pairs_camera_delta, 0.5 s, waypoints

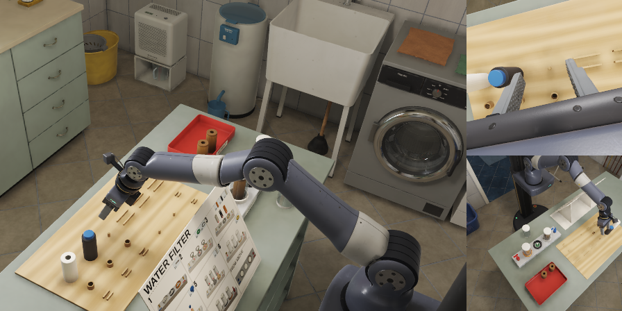R -343 143 1444, -51 55 66, 35 -57 74, 60. Base. Camera 1198, 10 -76 -64

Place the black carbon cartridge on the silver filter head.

position x=-47 y=+45 z=-58 rotation rx=+1.0 ry=-5.8 rz=-3.4
